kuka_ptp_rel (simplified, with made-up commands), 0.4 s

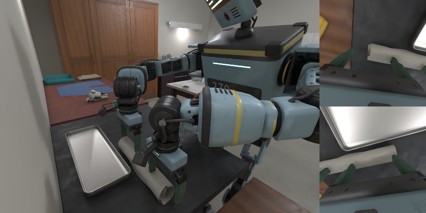R joints 102 16 -84 68 -99 90 -127, 585 -93 79, 0 0 -100, -2 -100 0, 108. L joints 104 20 -90 69 86 -86 49, 588 122 66, -1 -1 -100, -1 -100 1, 110. Torso joints 456. Base. Camera 794 375 422, -55 -75 -38, -81 59 1

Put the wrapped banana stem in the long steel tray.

R: PTP_REL {A1 0.14, A2 0.00, A3 0.08, A4 0.05, A5 0.02, A6 0.11, A7 0.56}
L: PTP_REL {A1 -0.02, A2 -0.07, A3 -0.01, A4 0.00, A5 -0.05, A6 0.02, A7 0.07}
L: GRIP(109.6)
